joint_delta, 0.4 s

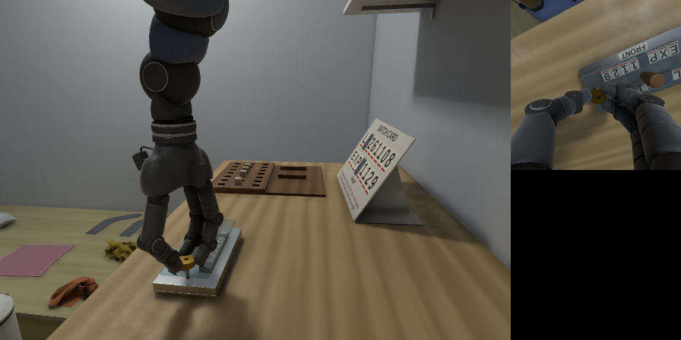R joints 93 131 -126 129 -64 -22 108, 115 -653 862, 0 1 -100, 91 -41 0, 13, tips 0 -18 176, 15 16 177, -15 19 178. Torso joints 838. Base. Camera -299 -848 1122, 94 18 -27, 19 -98 -1

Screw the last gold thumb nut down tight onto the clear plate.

R507504502500490499577487t500518492i500488494m500484494 B500500500
